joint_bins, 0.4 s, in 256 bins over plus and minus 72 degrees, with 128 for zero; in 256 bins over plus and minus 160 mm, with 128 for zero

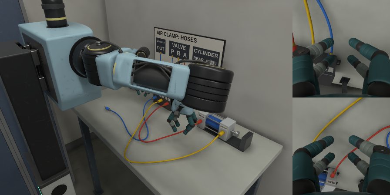R joints 94 76 -116 127 77 -72 -61, 359 -281 131, 0 0 -100, -42 91 0, 25, tips 18 -20 131, 19 21 131, -19 21 131, -19 -21 131. L joints 51 27 -63 89 57 -95 -20, 480 110 99, -2 -1 -100, -30 95 0, 25, tips 19 21 131, 19 -21 131, -19 -21 131, -19 20 131. Torso joints 832. Base. Camera -168 -715 645, 55 68 -48, 77 -64 -3

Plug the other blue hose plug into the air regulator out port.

128 128 128 128 128 128 128 58 128 128 128 128 128 128 128 128 128 128 128 128 105 153 140 167 125 126 194 57 128 128 128 128 128 128 128 128 128 128 128 128 128 128 128 128
